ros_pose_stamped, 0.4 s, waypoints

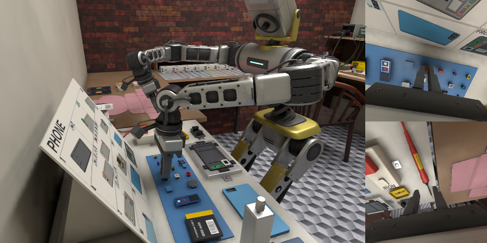R 465 -157 87, -34 4 -94, -11 -99 0, 33. L 565 204 33, 9 -1 -100, -11 -99 0, 10. Base. Camera 743 719 409, -38 -84 -39, -91 41 0
right_pose: {position: {x: 0.4651, y: -0.1572, z: 0.0871}, orientation: {x: -0.983, y: 0.054, z: 0.174, w: 0.010}}
right_gripper: {position: 0.0330}
left_pose: {position: {x: 0.5648, y: 0.2043, z: 0.0326}, orientation: {x: 0.998, y: -0.053, z: 0.045, w: 0.004}}
left_gripper: {position: 0.0101}
base: {forward: 0.0000, left: 0.0000, turn_left: 0.000}

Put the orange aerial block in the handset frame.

left_pose: {position: {x: 0.4648, y: 0.2045, z: 0.0436}, orientation: {x: 0.998, y: -0.054, z: 0.021, w: -0.012}}
left_gripper: {position: 0.0078}
base: {forward: -0.0002, left: 0.0000, turn_left: 0.000}
